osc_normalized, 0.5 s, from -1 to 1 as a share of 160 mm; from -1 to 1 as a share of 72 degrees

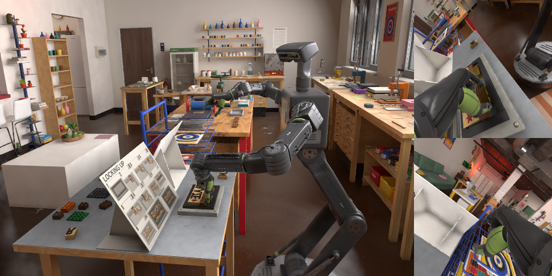R 472 -226 319, 50 7 -86, 86 5 51, 37, tips 15 11 124, 15 82 126, 6 44 74, -10 40 66, -22 40 59. L 446 279 41, 0 0 -100, 7 100 -1, 24, tips 15 -20 124, 16 -73 125, 7 -45 63, -10 -42 56, -22 -42 51. Base. Camera 332 1561 657, 9 -96 -26, -100 -8 -2

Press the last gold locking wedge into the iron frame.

[-0.003, -0.001, 0.001, 0.000, 0.000, 0.000, 0.23, 0.000, 0.000, 0.000, 0.000, 0.000, 0.000, 0.000, 0.000, 0.000, 0.000, 0.000, 0.000, 0.000, 0.000, 0.000, 0.001, -0.003, -0.005, 0.000, 0.000, 0.000, 0.11, -0.008, 0.147, 0.017, -0.009, -0.158, 0.021, 0.000, 0.006, 0.038, 0.002, 0.012, 0.028, 0.004, 0.016, 0.026, 0.000, 0.000, 0.000]
